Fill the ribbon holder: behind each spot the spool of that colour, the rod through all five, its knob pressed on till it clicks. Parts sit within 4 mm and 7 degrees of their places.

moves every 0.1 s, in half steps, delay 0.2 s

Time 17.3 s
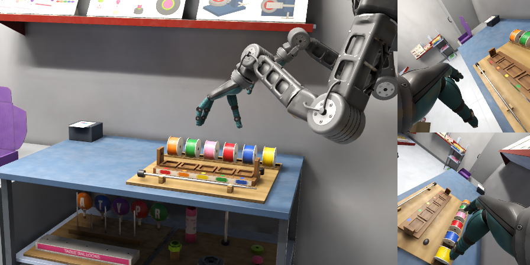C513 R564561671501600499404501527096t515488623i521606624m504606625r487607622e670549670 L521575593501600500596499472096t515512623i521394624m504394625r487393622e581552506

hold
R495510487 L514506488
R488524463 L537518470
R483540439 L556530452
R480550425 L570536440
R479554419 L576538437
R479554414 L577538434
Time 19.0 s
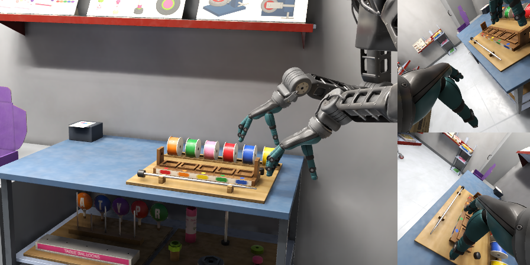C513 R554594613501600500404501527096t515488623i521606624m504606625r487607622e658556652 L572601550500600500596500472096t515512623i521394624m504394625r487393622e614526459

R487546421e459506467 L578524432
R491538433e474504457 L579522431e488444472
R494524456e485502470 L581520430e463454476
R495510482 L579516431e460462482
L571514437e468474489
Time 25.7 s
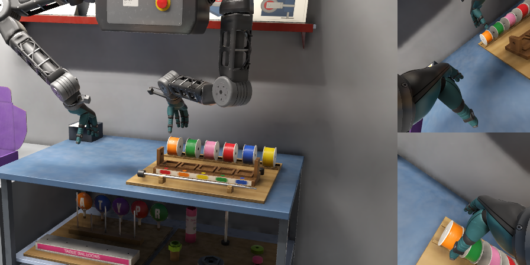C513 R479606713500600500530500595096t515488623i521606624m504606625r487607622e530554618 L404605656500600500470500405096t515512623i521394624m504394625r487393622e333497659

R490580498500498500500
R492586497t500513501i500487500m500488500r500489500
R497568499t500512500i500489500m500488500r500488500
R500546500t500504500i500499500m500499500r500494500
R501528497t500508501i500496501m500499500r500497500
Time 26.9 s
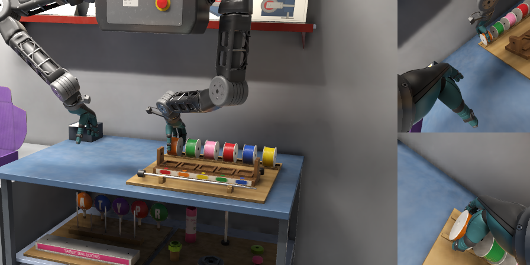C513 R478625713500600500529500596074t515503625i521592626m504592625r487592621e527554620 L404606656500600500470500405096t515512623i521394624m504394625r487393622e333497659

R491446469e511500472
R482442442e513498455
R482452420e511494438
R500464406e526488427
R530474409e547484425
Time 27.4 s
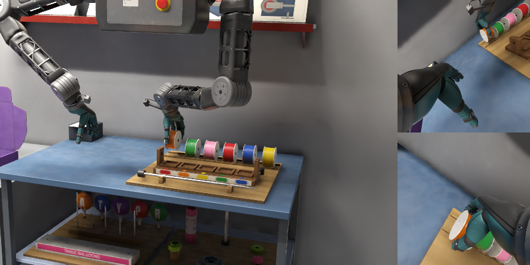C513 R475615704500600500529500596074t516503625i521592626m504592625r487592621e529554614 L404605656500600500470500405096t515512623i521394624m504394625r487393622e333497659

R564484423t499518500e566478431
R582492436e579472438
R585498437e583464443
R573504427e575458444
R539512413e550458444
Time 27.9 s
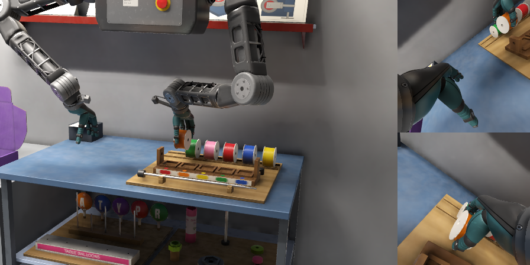C513 R489610682500600500529500596074t515503625i521592626m504592625r487592621e543548595 L404605656500600500470500405096t515512623i521394624m504394625r487393622e333497659

R503520404e522464446
R482522411e504474455
R479520428e497482468
R489512461
R495504487
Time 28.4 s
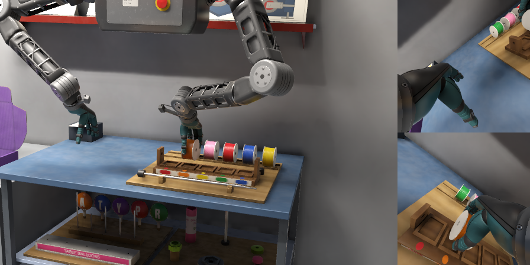C513 R494614659500600500529500596074t515503625i521592626m504592625r487592621e555538580 L404606656500600500470500405096t515512623i521394624m504394625r487393622e333497659

hold
hold
R501504502499498498500
R500510504499496498500
R499514503
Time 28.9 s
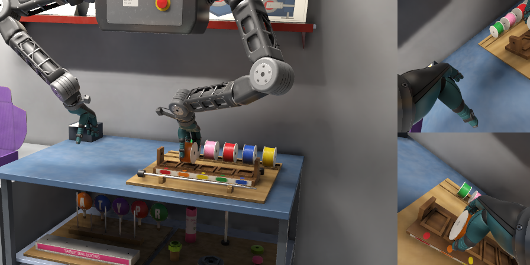C513 R493615655500600500529500596074t515503625i521592626m504592625r487592621e554537578 L404605656500600500470500405096t515512623i521394624m504394625r487393622e333497659

R501514502
R502514499
R500512500
hold
hold
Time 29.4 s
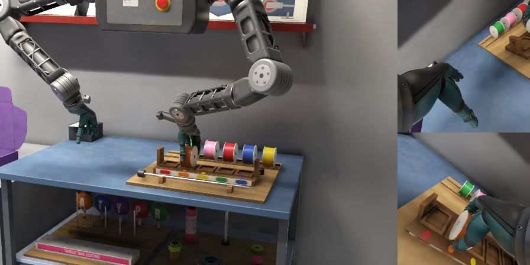C513 R493619656501600499528501596074t515503625i521592626m504592625r487592621e554538579 L404605656500600500470500405096t515512623i521394624m504394625r487393622e333497659

hold
R500502500t499509500i500495500m500497500r500498500
Rt501500500i500499500m500499500r500499500
R500500500t500498500i500502500m500502500r500502500
R500498500t500497500i500505500m500505500r500505500
R500496500t500492500i500511499m500512500r500512500
R500490500t500488499i500511499m500512500r500513500
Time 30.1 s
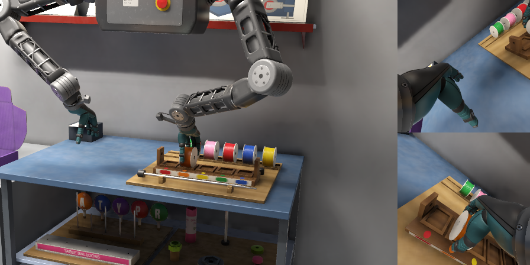C513 R493619656501600499528501596078t515500625i521593626m504593626r487593621e553538579 L404605656500600500470500405096t515512623i521394624m504394625r487393622e333497659

R500466500
R503442501
R516430514
R532430533
R554458554e539496523
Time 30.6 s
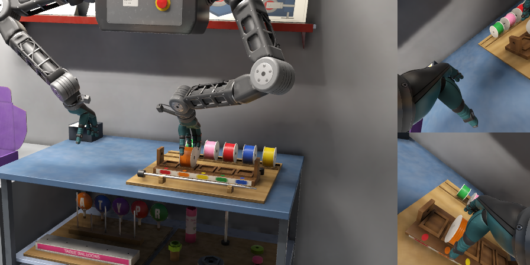C513 R494610656500600499528501596096t515488623i521605624m504606626r487607622e555537578 L404605656500600500470500405096t515512623i521394624m504394625r487393622e333497659

R570490568502502499500e543502537
R575506574e540502540
R574508572
R574508572501502502500
R575508574
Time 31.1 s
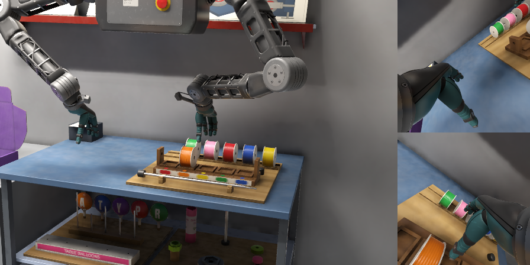C513 R510604672501600500528500596096t515488623i521605624m504606626r487607622e565536584 L404605656500600500470500405096t515512623i521394624m504394625r487393622e333497659

R575508574
R574510570
R560518557500502500500e523500538
R542524539
R522518521
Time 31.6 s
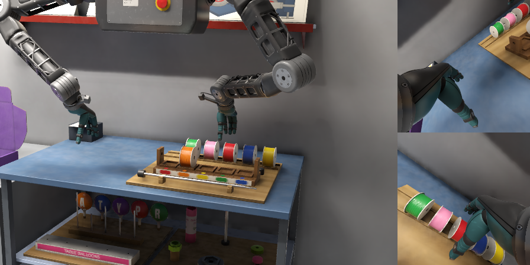C513 R530607692500600500529500596096t515488623i521605624m504606626r487607622e573535594 L404605656500600500470500405096t515512623i521394624m504394625r487393622e333497659

hold
hold
hold
hold
hold
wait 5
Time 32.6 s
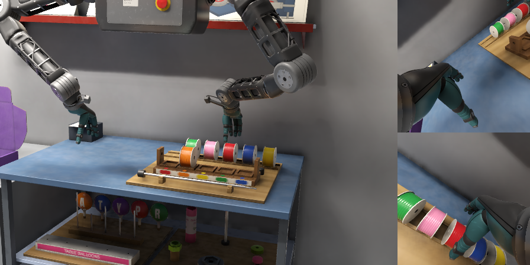C513 R534610696500600500530500595096t515488623i521605624m504606626r487607622e575536598 L404605656500600500470500405096t515512623i521394624m504394625r487393622e333497659

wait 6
R500538500t500512501i500488501m500492500r500492500
R500574500t500516501i500485501m500488500r500488500
R497574499t500514500i500487500m500489499r500488500
R500552500t500511500i500490500m500489500r500488500
R502532499t499503500i499500500m500489500r500490500
R501520497498500501500t500510500i500495500m500501500r500499500
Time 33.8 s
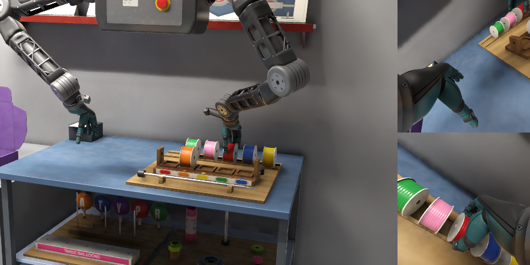C513 R534623696500600500530500595076t515502624i521591625m504594625r487594622e570539599 L404605656500600500470500405096t515512623i521394624m504394625r487393622e333497659

Rt500519500i500492500m500501500r500499500
R500504496t501524500i500489501m500499500r500498500
R501502497500500500500m500497500
R500500500m500496500
Rt501521499i500488500
R500502500
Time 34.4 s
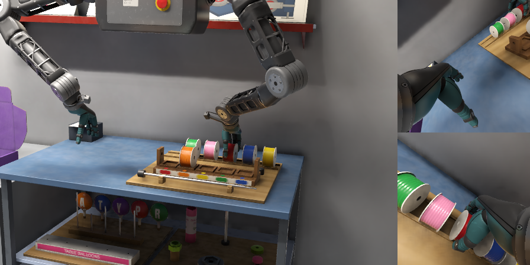C513 R534625696500600499529501596074t515503624i521592625m504593625r487592621e569540600 L404606656500600500470500405096t515512623i521394624m504394625r487393622e333497659

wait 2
R495472487
R491446469e525476474
R482442442e528466457
R469452421
R443464426
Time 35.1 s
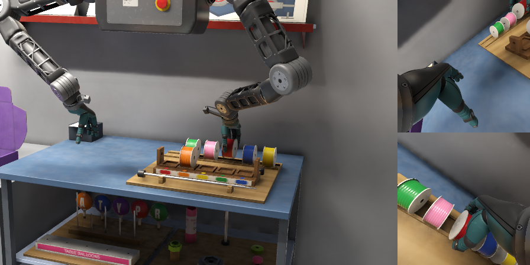C513 R532618691500600500530501596074t516503624i521592625m504593625r487592621e571538597 L404605656500600500470500405096t515512623i521394624m504394625r487393622e333497659

R419476447
R400486479
R394494502e427546510
R391496515e421548522
R391496515
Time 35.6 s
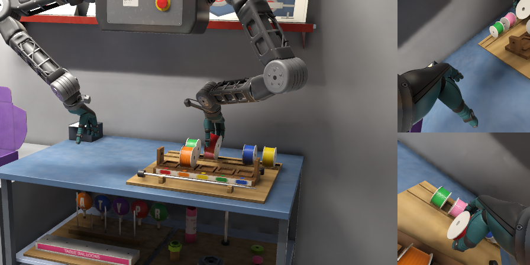C513 R513610677500600500530501595074t516504624i521592625m504593625r487591621e565537586 L404605656500600500470500405096t515512623i521394624m504394625r487393622e333497659

R389500502t499520500i499487501r501497500
R395504488
R418512454e452506489
R442520424
R464522415500498500500
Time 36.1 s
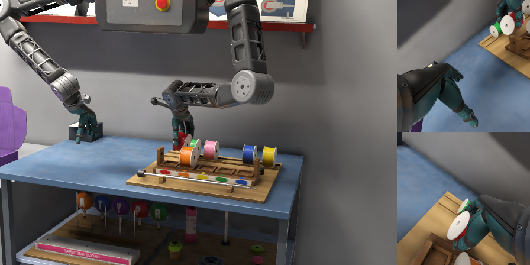C513 R484610678500600500530500595074t515503624i521592625m504593625r487591621e543547590 L404605656500600500470500405096t515512623i521394624m504394625r487393622e333497659

R476518429
R489510461
R495504487498500501500
hold
hold
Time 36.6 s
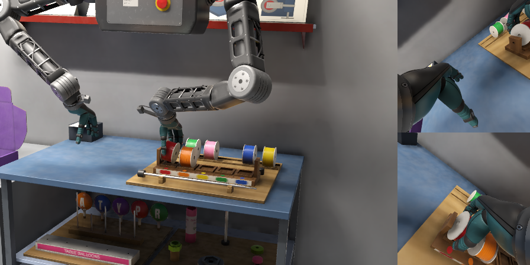C513 R476615661500600500529500596074t515503625i521592625m504593625r488591621e540544582 L404605656500600500470500405096t515512623i521394624m504394625r487393622e333497659

R500498500497500490500
R498498501495498482500t501521499
R495496503494498479500
R499496503493498481500
R498498501496498488500
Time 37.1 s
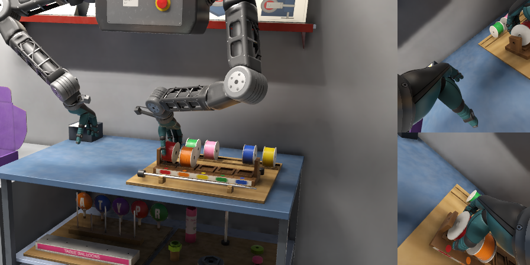C513 R476615661508600497528501596074t515503625i521592625m504593625r488591621e537544583 L404605656500600500470500405096t515512623i521394624m504394625r487393622e333497659

hold
R500500500499500498500
hold
hold
R499502498
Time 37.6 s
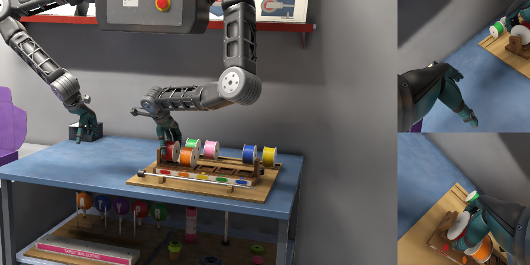C513 R476614661516599495528501596074t515504625i521592625m504593625r488591621e533546585 L404605656500600500470500405096t515512623i521394624m504394625r487393622e333497659

R499504498
R499508498
R500514500
R500514500
R500510500
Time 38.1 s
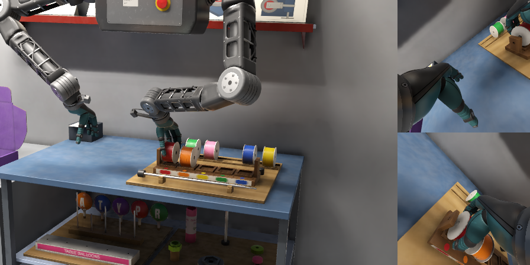C513 R476615661516599494528501596074t515504625i521592625m504593625r488591621e532546585 L404605656500600500470500405096t515512623i521394624m504394625r487393622e333497659

R500506500
hold
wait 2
R500500500t501510500i500493500m500498500r500498500
R500502500t499500500i500499500m500499500r500500501
R500500500t500498500i500502500m500502500r500502500
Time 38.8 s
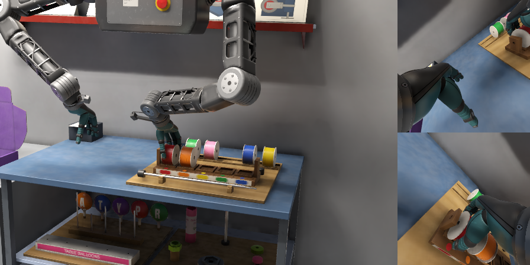C513 R476618661516599494528501596074t515504625i521592625m504593625r488591621e532546585 L404605656500600500470500405096t515512623i521394624m504394625r487393622e333497659

R500498500t500496500i500504500m500505500r500504500
R500496500t500490500i500510500m500511500r500511500
R500490500t500487499m500512500r500514500
R500464500i500506499m500508500r500510500e509498496
R502438504i500503499e510496493
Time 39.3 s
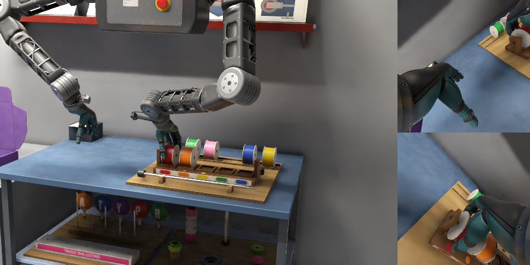C513 R476617661516599494528501596087t515497625i521599625m504599626r487597622e532546585 L404605656500600500470500405096t515512623i521394624m504394625r487393622e333497659

R513428527501500502500
R524436553503500505500
R536468580504500507500
R544498596503502510500
R547510602504502512500e519520555
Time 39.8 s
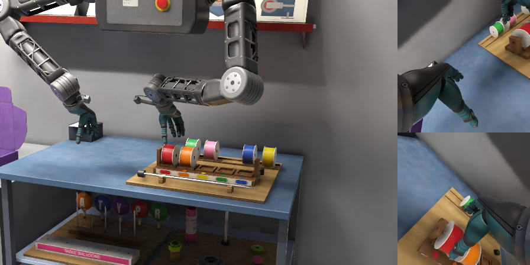C513 R479603667514599495528501596096t515488623i521605624m504607626r487607622e535546585 L404605656500600500470500405096t515512623i521394624m504394625r487393622e333497659

R547514602505502511500e521518559
R547514602504502509500e516516559
R545514598503502510500e514512558
R538522579503502510500e514508549
R529528557504500507500
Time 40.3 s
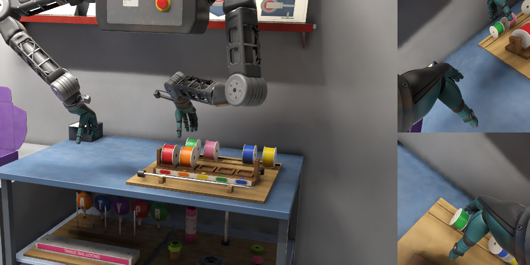C513 R491605694505600498529500596096t515488623i521606624m504607626r487607622e539550599 L404605656500600500470500405096t515512623i521394624m504394625r487393622e333497659

R514520529
R504506509
hold
R500500500
R500506500t500511501i500495501m500494499r500494500
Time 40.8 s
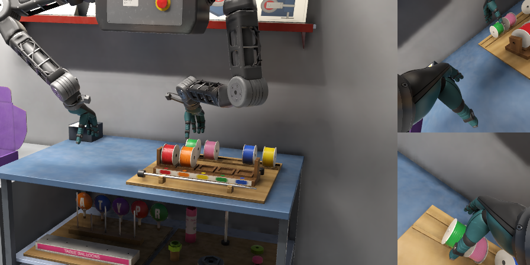C513 R497610707499600500529500596096t515488623i521606624m504607626r487607622e541552608 L404605656500600500470500405096t515512623i521394624m504394625r487393622e333497659

R500538500t500517502i500488501m500488500r500488500
R499568498t500515501i500489501m500488500r500489500
R497568499t500512500i500492499m500488500r500489500
R498552501t500504500i500492499m500488500r500489500
R500532500t500501500i500501500m501500500r500495500
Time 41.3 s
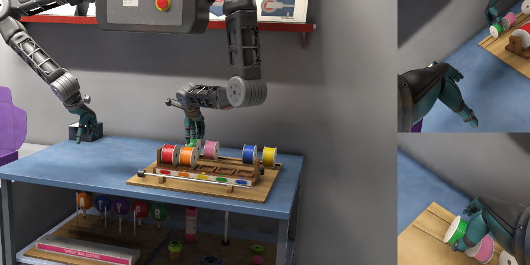C513 R497618707500600500529500596077t515503625i521594626m504596625r487596622e540552608 L404605656500600500470500405096t515512623i521394624m504394625r487393622e333497659

R503524496t501512500i500499500m501500500r501500500
Rt501521500i500496501m500499500r500499500
R501502497t501524499i500492501m500496500r500499500
Ri500491501m500495500
R502500499t500521499m500494500r500497500
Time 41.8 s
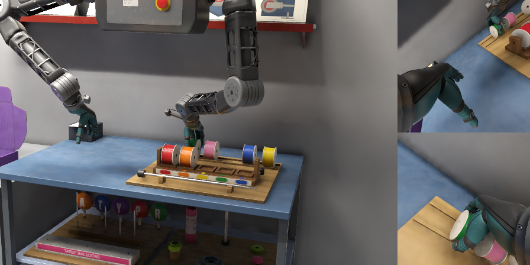C513 R496625707500600500529500596075t516502624i521593625m504593625r488592621e538552610 L404606656500600500470500405096t515512623i521394624m504394625r487393622e333497659

hold
R500500500
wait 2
R497474490
R493450477e512496476
R485444452e512492458
R482452428e511486441
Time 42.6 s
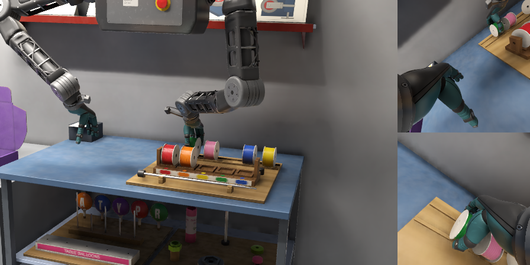C513 R496621706499600500529500596074t516504624i521593626m504593625r487593621e539552608 L404605656500600500470500405096t515512623i521394624m504394625r487393622e333497659

R493464414e519478432
R515474414e535472431
R548484427e554466439
R574490443e569460450
R587496454e576454460
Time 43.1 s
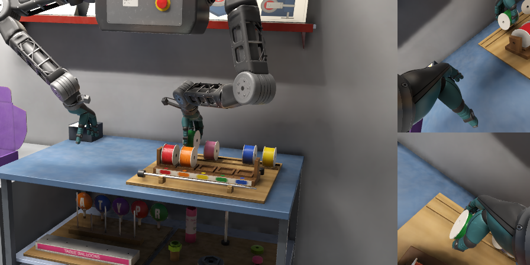C513 R495611688499600500529500596074t516504624i521593626m504593625r487593621e544547593 L404605656500600500470500405096t515512623i521394624m504394625r487393622e333497659

R590496457e577448466
R590496457e576442468
R587498454e573436472
R578502445e566432471
R562508431e554434469
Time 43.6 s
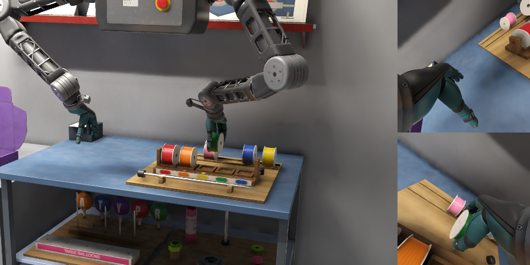C513 R520610672499600500529500596074t516504624i521593626m504593625r487593621e565534581 L404605656500600500470500405096t515512623i521394624m504394625r487393622e333497659

R527514417e526446462
R495520411e501460462
R479520419e487474466
R482518437e487484473
R489510465
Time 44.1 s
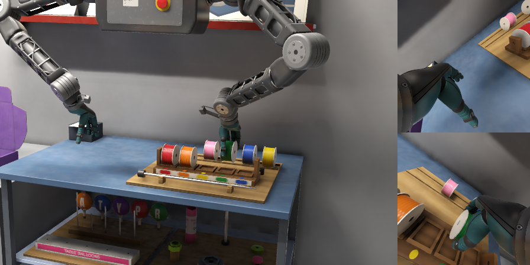C513 R529612654499600500530500596074t516504624i521593626m504593625r487593621e576518572 L404605656500600500470500405096t515512623i521394624m504394625r487393622e333497659

hold
hold
hold
R502506499499496498500
R502510499499494498500
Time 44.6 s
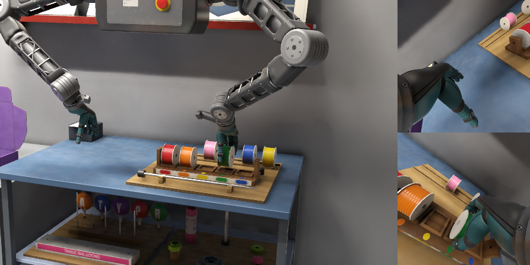C513 R526615645499600500530500595074t516504624i521593626m504593625r487593621e574516568 L404605656500600500470500405096t515512623i521394624m504394625r487393622e333497659

R500510500
R500508500
R500510500
R500510500
R500510500
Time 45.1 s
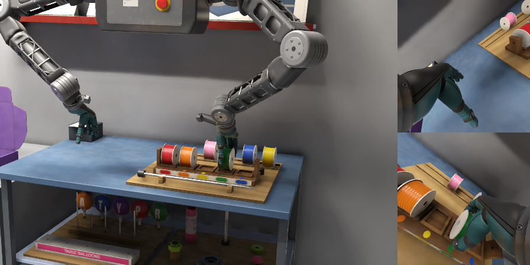C513 R527617645500600500527500596074t516504624i521593626m504593625r487593621e573517568 L404605656500600500470500405096t515512623i521394624m504394625r487393622e333497659

R500508500
R500504500
hold
hold
R500502500t499510500i500495500m500497500r501498500
Rt501500500i500499500m500499500r500500501
